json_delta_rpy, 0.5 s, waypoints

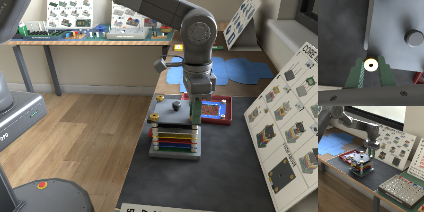R 712 45 881, 0 0 -100, -36 93 0, 23. Base. Camera 789 -516 1241, -26 83 -50, 96 27 -4

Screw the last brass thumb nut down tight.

{"arm": {"position": {"x": 0.9, "y": 0.2, "z": 0.1}, "rotation": {"roll": -0.1, "pitch": 0.1, "yaw": -68.3}, "grip": 0.12}, "base": {"forward": 0.1, "left": 0.0, "turn_left": 0.0}}
